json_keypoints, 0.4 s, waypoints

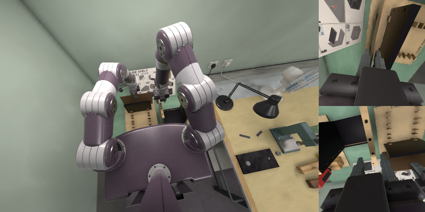R 365 -89 1114, 1 0 -100, 0 100 0, 40. L 510 94 996, 1 0 -100, -100 0 -1, 14. Base. Camera 3 -11 1840, 41 -7 -91, -18 -98 0
{"right": {"points": [363.9, -88.6, 1233.8, 365.2, -118.7, 1113.8, 365.2, -58.3, 1113.9]}, "left": {"points": [509.7, 93.0, 1116.2, 493.3, 93.6, 996.2, 527.2, 93.5, 996.3]}, "base": [0.0, 0.0, 0.000]}

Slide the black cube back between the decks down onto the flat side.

{"right": {"points": [364.2, -88.6, 1233.7, 365.5, -118.7, 1113.7, 365.6, -58.4, 1113.7]}, "left": {"points": [509.8, 92.4, 1116.7, 500.6, 93.0, 996.6, 520.6, 93.0, 996.7]}, "base": [0.0, 0.1, 0.000]}
